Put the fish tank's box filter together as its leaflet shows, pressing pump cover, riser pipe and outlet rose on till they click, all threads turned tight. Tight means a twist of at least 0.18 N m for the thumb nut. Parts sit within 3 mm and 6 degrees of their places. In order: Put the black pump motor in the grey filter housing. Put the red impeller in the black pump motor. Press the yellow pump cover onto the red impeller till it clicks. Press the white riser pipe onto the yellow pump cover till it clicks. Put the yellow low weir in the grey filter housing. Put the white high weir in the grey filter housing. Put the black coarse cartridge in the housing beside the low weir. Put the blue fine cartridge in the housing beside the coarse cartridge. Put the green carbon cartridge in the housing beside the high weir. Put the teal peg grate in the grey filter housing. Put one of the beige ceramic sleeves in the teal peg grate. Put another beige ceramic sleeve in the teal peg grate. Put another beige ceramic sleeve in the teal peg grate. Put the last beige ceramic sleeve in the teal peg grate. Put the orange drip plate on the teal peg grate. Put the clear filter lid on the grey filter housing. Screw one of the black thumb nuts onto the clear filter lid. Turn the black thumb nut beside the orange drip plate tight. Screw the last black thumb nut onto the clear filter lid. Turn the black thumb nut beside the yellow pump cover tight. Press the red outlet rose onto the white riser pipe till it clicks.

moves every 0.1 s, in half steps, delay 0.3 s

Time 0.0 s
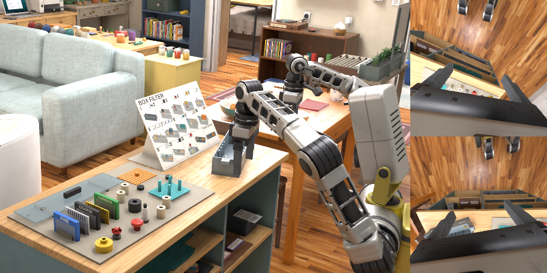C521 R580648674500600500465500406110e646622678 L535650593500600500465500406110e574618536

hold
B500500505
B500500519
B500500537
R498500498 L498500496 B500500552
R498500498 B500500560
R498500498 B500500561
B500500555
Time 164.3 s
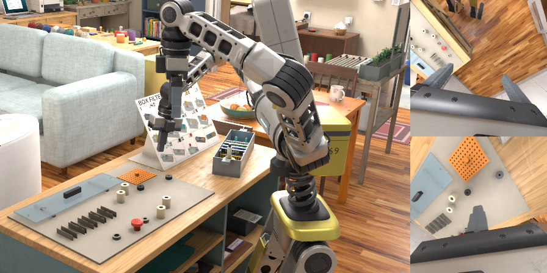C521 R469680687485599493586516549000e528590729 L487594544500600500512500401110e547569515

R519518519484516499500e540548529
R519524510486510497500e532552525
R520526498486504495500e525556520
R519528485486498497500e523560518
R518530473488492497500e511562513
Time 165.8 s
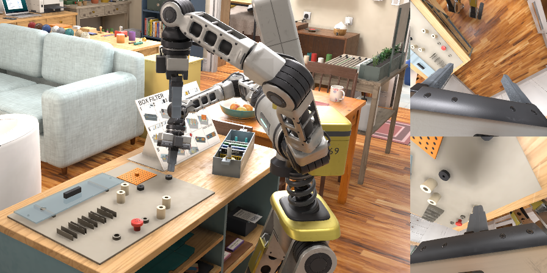C521 R479696674495590457590523536000e538632741 L487594544500600500512500401110e547569515

R504498446506466504500e444500474
R504496452508468507500e446496472
R503496460512468507500e448488472
R502494468513470507500e450484470
R500494476513472507500e456478473
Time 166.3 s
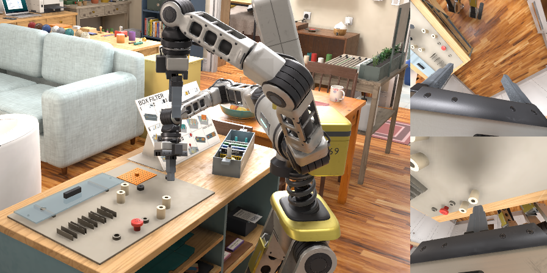C521 R481696657505591459574524563000e523636734 L487594544500600500512500401110e547569515

R499494482515472507500e460474475
R497492490517474509500e462470473
R496492494517478509500e468468475
R494494498515480507500e472470476
R494494502515482507500e476470478
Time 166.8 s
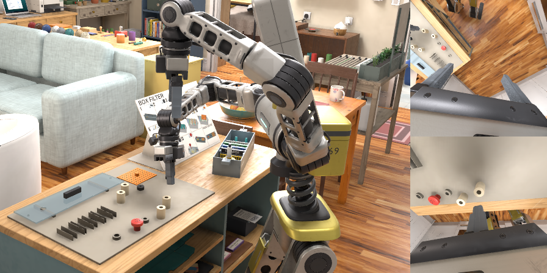C521 R481695649509596473551519584000e510631726 L487594544500600500512500401110e547569515

R492492505515486507500
R492492505513488507500e485476483
R494494506512488505500e487472485
R494494506510490505500
R494494506510494505500e493482491
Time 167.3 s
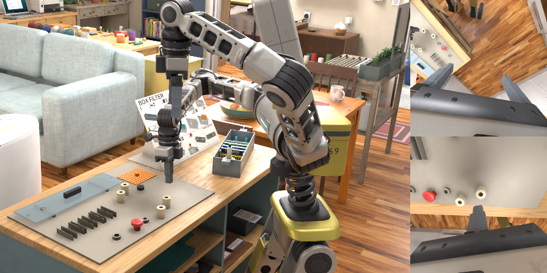C521 R480693648505599488535509593000e503624720 L487594544500600500512500401110e547569515

R496496506508496503500
R498498504504496502500
hold
hold
hold
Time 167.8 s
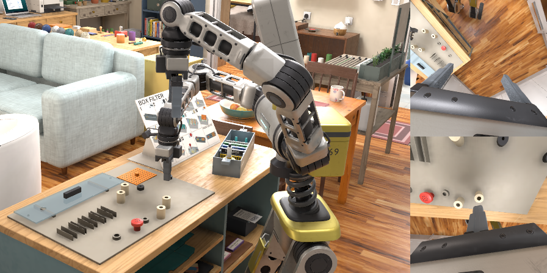C521 R478691650501600499526501597000e501618716 L487594544500600500512500401110e547569515

R500516500502500500510
R500536500502500500531
R500548500
R500550500500500500514e491516489
R500542500
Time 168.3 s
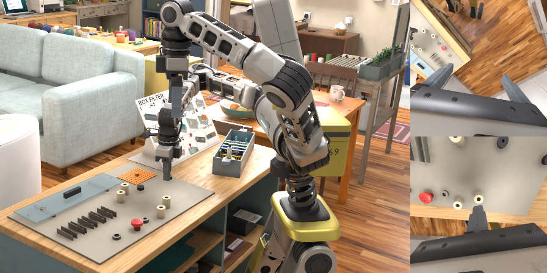C521 R478692650500600500525500597009e500619716 L487594544500600500512500401110e547569515

R500528498
R500516500
R500506500
hold
hold
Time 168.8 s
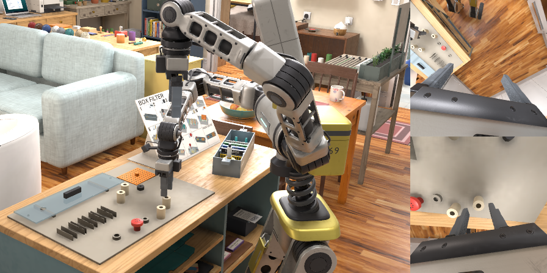C521 R478703650500600501525499597045e498623714 L487594544500600500512500401110e547569515

hold
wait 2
R500510500
R500520500
R502524500
R500520500
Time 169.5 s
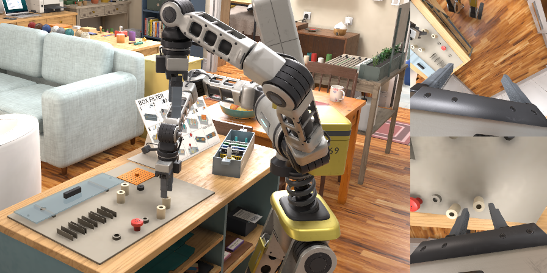C521 R478704650500600501525500597045e498623714 L487594544500600500512500401110e547569515

R500516500
R500510500
hold
R500502500
R500500500500500500460
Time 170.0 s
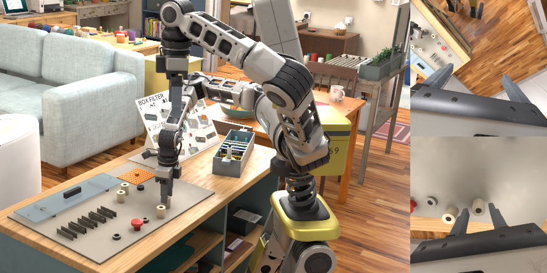C521 R478709650500600501525499597045e498626713 L487594544500600500512500401110e547569515

R500500500500500500460
R498500500500500500470
hold
hold
hold
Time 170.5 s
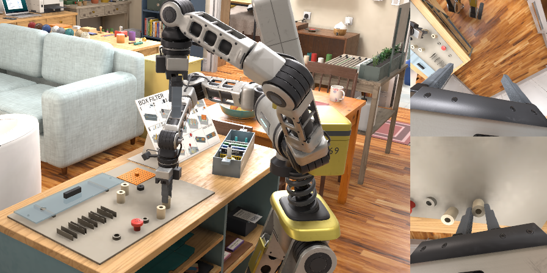C521 R478710650500600501525499597026e498626713 L487594544500600500512500401110e547569515

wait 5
R502480502
R504456506
R510440525
R518438548
R528450572
R535470589
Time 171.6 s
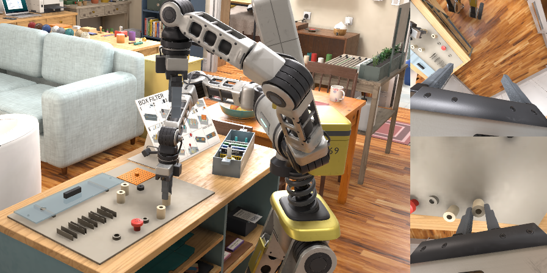C521 R478706651500600501525500597026e499624715 L487594544500600500512500401110e547569515

R541484597
R540490599
R543492598
R543492598
R545492596
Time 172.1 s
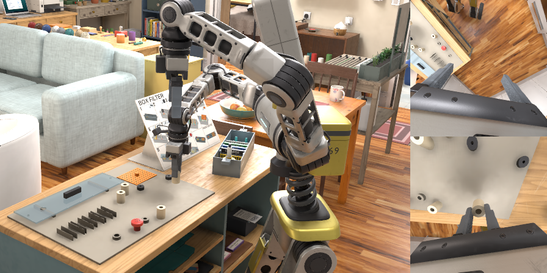C521 R486694671500600500525500597026e519621732 L487594544500600500512500401110e547569515

R547492596e625526518
R547492594e622532505
R549492594
R551492594
R553492592
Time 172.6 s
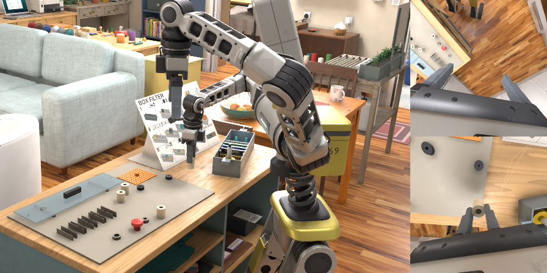C521 R497692695500600500525500597026e552626744 L487594544500600500512500401110e547569515

R553492590e588518473
R555492593e579514470
R555492591e571508469
R555492591e556502472
R555492591e544500475
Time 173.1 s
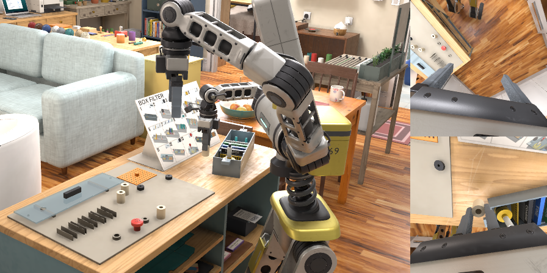C521 R512690723500600500525500597026e582633739 L487594544500600500512500401110e547569515

R555492591e540500477
R555490591502498500500e527500482
R557490591e519496487
R557492589e515492491
R555492589e506492496
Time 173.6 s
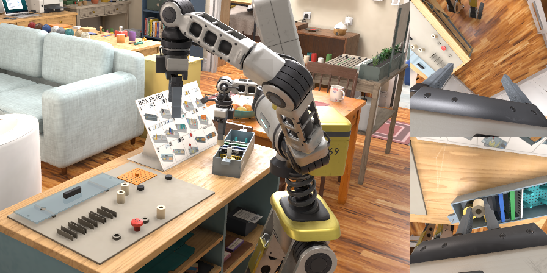C521 R525688745500600500525500597026e597634732 L487594544500600500512500401110e547569515

R555492591e498496502
R555494591
R553500590
R551510586
R543532570502500498500e479506512
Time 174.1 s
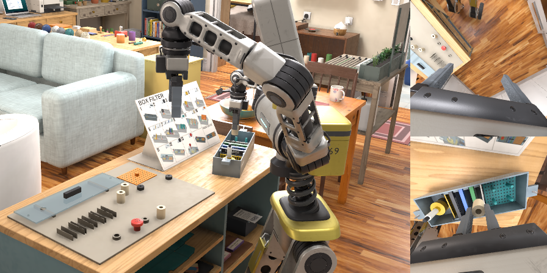C521 R541685770500600500524500597026e601633730 L487594544500600500512500401110e547569515

R528550548e479518510
R514546525e488516505
R503534508e494512502
R498518502
R498508502
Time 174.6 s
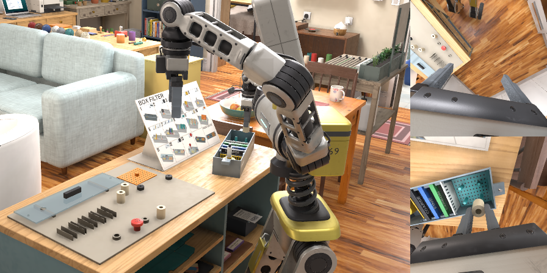C521 R555691793500600500525500597026e596633733 L487594544500600500512500401110e547569515

R500504500
hold
hold
hold
hold
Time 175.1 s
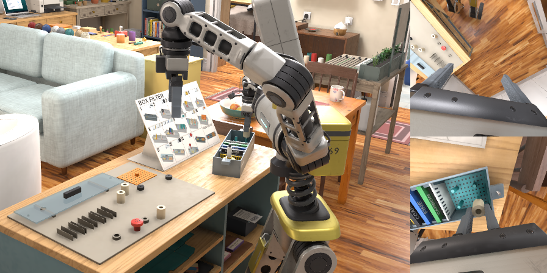C521 R556696794500600501524499597026e595635733 L487594544500600500512500401110e547569515

R500502500
R502504500498500500500
R502506500
R500506500
R500506500
R500506500
R500508500
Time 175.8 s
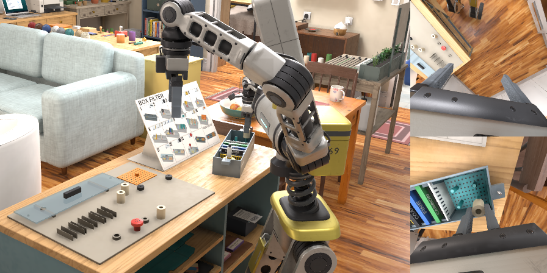C521 R556697794500600500524500597026e594635733 L487594544500600500512500401110e547569515

R500510500
hold
R500502500
hold
hold
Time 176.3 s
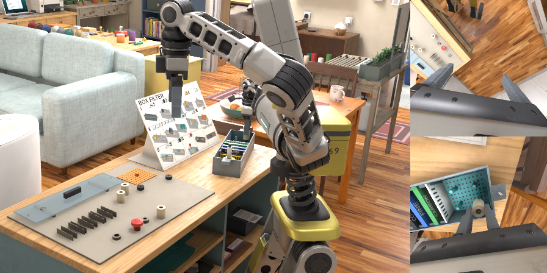C521 R556699794500600500524500597026e594636733 L487594544500600500512500401110e547569515

R500510500
R500520500
R500526500
R500528500
R500526500
R500522500
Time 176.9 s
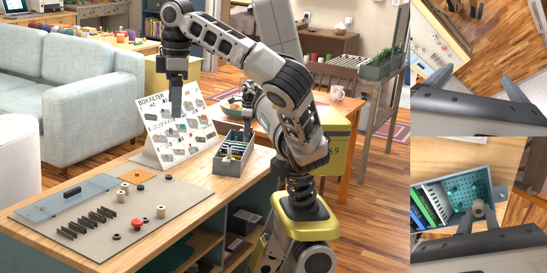C521 R556702794500600500524500597026e594636733 L487594544500600500512500401110e547569515

R500516500
R500512500e496510502
R500506500e498510500
hold
hold
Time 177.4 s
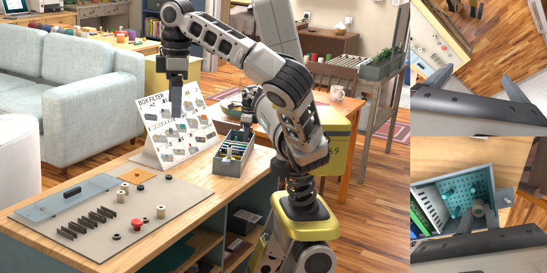C521 R556708794500600500524500597026e592639734 L487594544500600500512500401110e547569515

hold
R500502500500500500510
R500502500500500500507
hold
R500500500
hold
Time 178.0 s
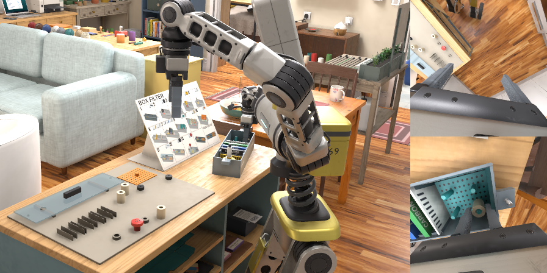C521 R556709794500600500524500597036e592640733 L487594543500600500512500401110e547569515

hold
hold
R500476500
R496450496
R481432481
R465430463e517482493
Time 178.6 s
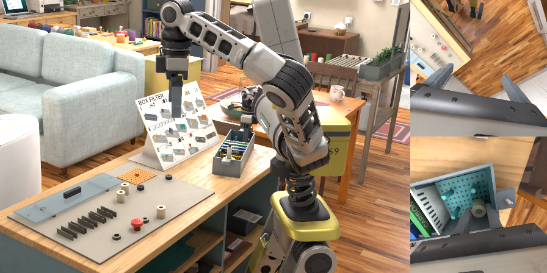C521 R556709794500600500524500597033e592640733 L487594544500600500512500401110e547569515

R446452444
R433478429498500500503
R426492422
R424498422e490508505
R424502422
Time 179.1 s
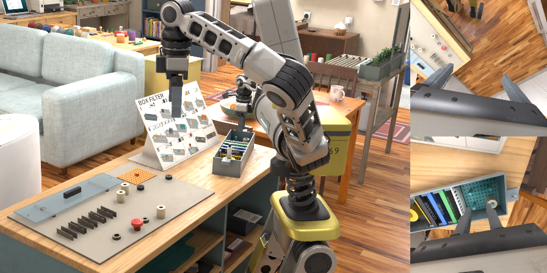C521 R547693784500600500524500597034e596635732 L487594544500600500512500401110e547569515

R426502422
R426502422
R426502422500500502504e465502517
R426502424e458504519
R426502424e446500522
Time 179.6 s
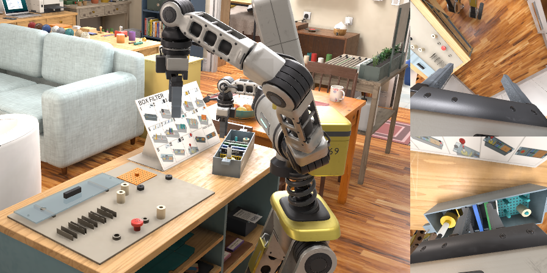C521 R526693763501600500524500597036e593635734 L487594544500600500512500401110e547569515

R426502422e438494523
R426500422498500500503e432490523
R426500422e422488520
R424500422
R426500424
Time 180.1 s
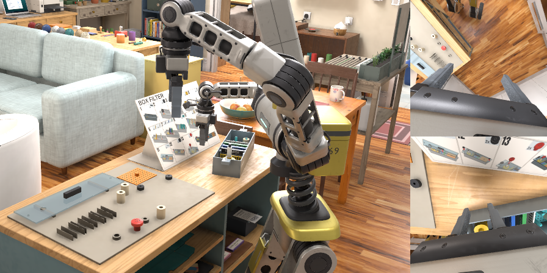C521 R506693741500600500524500597043e580634740 L487594544500600500512500401110e547569515

R426502424
R426502422500502500500
R426502422
R428500422
R426500424
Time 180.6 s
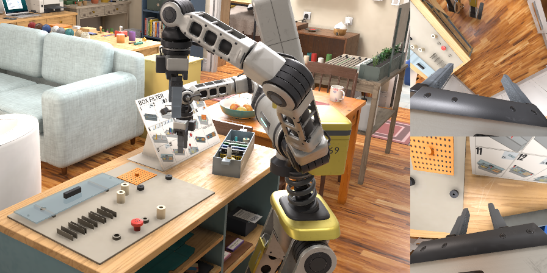C521 R486694720501600500525500597043e556628744 L487594544500600500512500401110e547568515

R424500422
R426502422
R426500424
R426500424
R428504422e419490434
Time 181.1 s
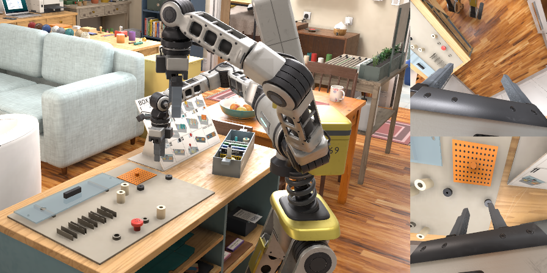C521 R465694699501600500525500597043e527620737 L487594544500600500512500401110e547568515

R428508424
R435524433
R448540446
R468544469
R487536487
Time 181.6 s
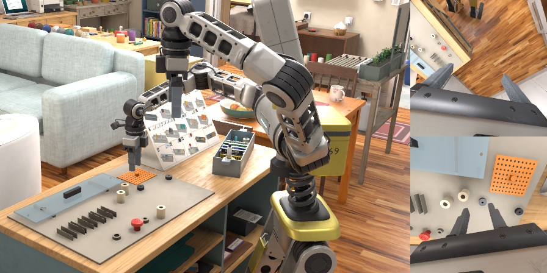C521 R447695680501600500525500597043e503618719 L487594544500600500512500401110e547569515

R498522498
R498510500
R498504500
hold
hold
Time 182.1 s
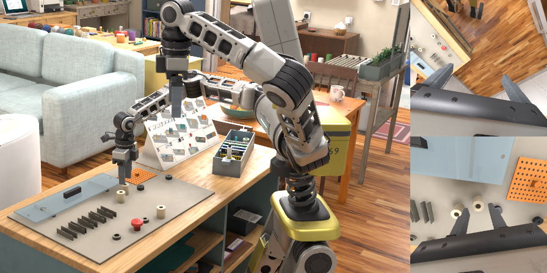C521 R440704671501600500525500597043e495623709 L487594544500600500512500401110e547569515

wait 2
R500514500
R500528500
R500528498
R498518500
R500510500
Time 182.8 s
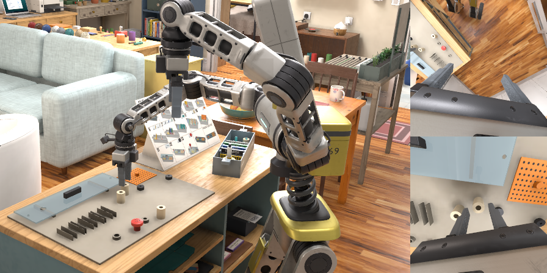C521 R440707671500600500525500597043e495624709 L487594544500600500512500401110e547569515

hold
hold
R500500500500500500460
R500500500500500500460
R500500500500500500473
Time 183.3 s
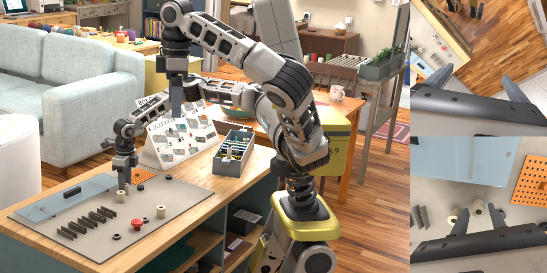C521 R439710671500600500525500597043e494626708 L487594544500600500512500401110e547569515

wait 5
R504480504
R511460513
R529454536
R550462560
R562474575500500500500
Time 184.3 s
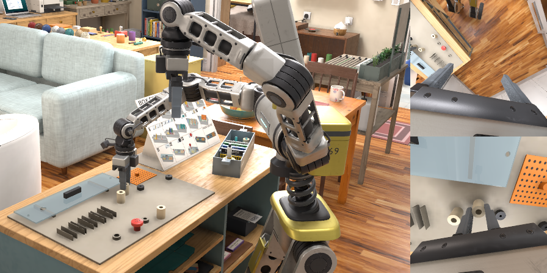C521 R440709671500600500525500597026e495626709 L487594544500600500512500401110e547569515

R568484580
R572490584
R572490584
R570490584
R570490584
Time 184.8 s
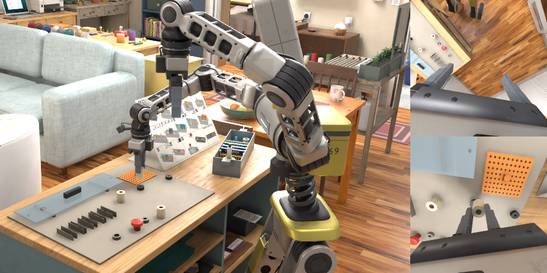C521 R451700685499600500525500597026e509621726 L487594544500600500512500401110e547569515

R570492582
R570490582
R570490584
R570492584e599524512
R570490584e596528505
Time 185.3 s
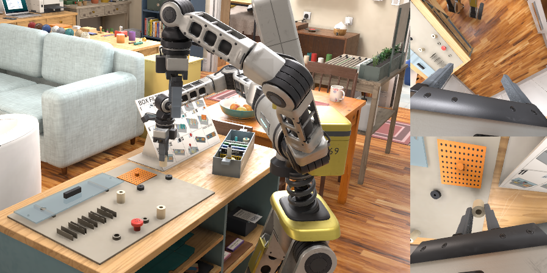C521 R472697710500600500525500597026e535623740 L487594544500600500512500401110e547569515

R570490582e591532497
R570492582e583524492
R570492582e575520488
R572490584
R570490584
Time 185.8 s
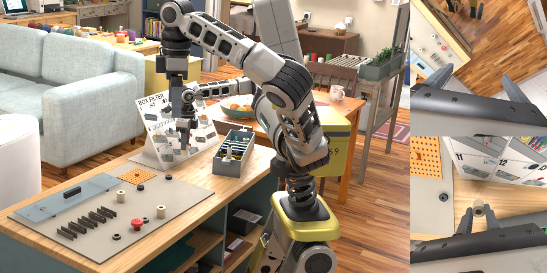C521 R491694733500600500525500597026e563630743 L487594544500600500512500401110e547569515

R570492584
R570490584e543504485
R570490584e533510487
R570490584
R570490584
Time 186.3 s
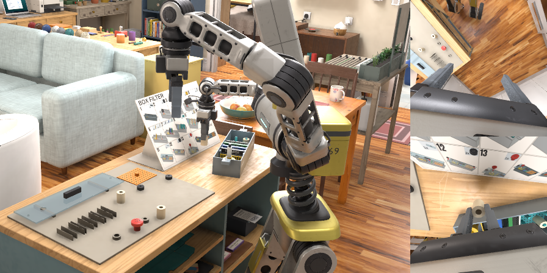C521 R509692754500600499525501597026e581634739 L487594544500600500512500401110e547569515

R570490584
R570492582e506496498
R568498581e498502500
R559516573
R548530558
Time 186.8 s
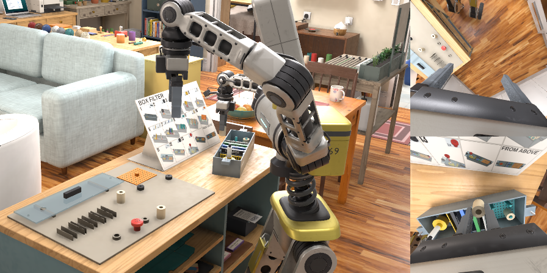C521 R530689779500600499525501597026e588634737 L487594544500600500512500401110e547569515

R529534534502498498500
R511530515
R500520504
R498510502
hold
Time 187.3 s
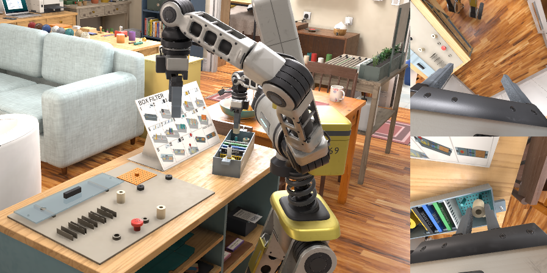C521 R544694796500600499525501597026e586634738 L487594544500600500512500401110e547569515

R500500500
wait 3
R500502500
R500506500
R500508500
R500508500
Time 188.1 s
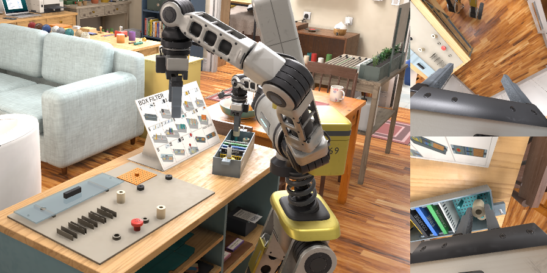C521 R545697797500600500524500597026e585635738 L487594544500600500512500401110e547569515

R500508500
R500508500
R500508500
hold
hold
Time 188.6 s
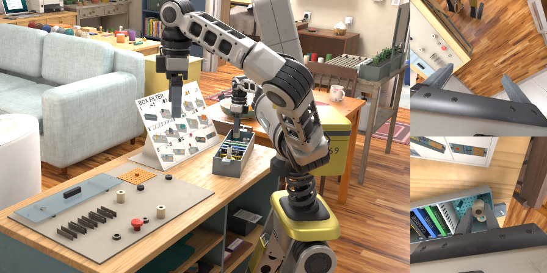C521 R545699797500600500524500597026e585635738 L487594544500600500512500401110e547569515

hold
R500508500
R500518500
R500526500e496516500
R500530500
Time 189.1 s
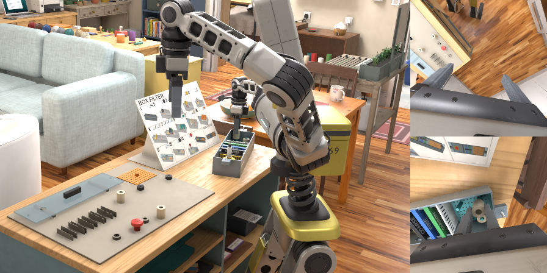C521 R545700797500600500524500597026e585636738 L487594544500600500512500401110e547569515

R500528500
R500522500
R500516500
R500510500
hold
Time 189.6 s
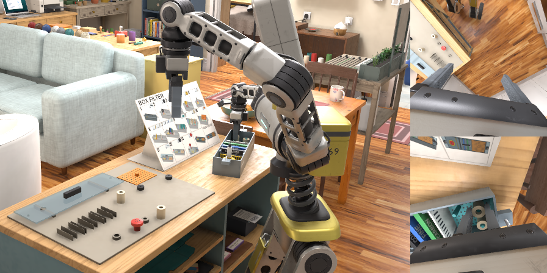C521 R544706797500600500524500597026e583639738 L487594544500600500512500401110e547569515

hold
R500502500500500500510
R500502498500500500507
hold
hold
hold
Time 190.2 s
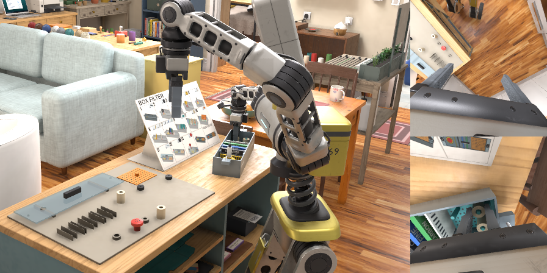C521 R545709797500600500524500597026e583639738 L487594544500600500512500401110e547569515

hold
R498474500
R496448496
R490434477e522480496
R479432454e531484490
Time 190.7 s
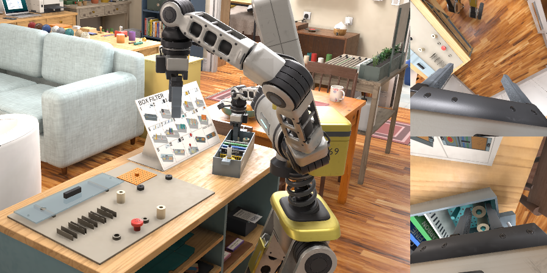C521 R545708797500600500524500597033e583639738 L487594544500600500512500401110e547569515

R465450431e533490487
R459476413498500500503e531498484
R453492404e521508488
R451500404e517508489
R451502404e508506495
